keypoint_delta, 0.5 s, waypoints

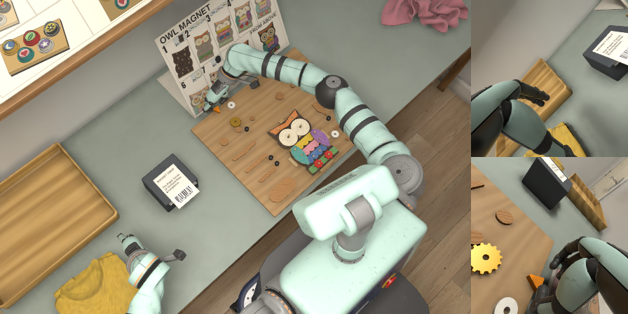R -32 1400 738, 0 100 -1, -80 -1 -60, 16, tips 14 19 90, 14 60 91, 6 36 63. L -211 1241 247, 1 100 0, 67 -1 -74, 81, tips 13 10 103, 18 -89 104, 3 -90 105. Base. Camera 1431, 2 93 38, 100 -2 0

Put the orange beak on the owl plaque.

R500526500503500505496501500t500500500i500500500m500500499 L500500500 B500500500
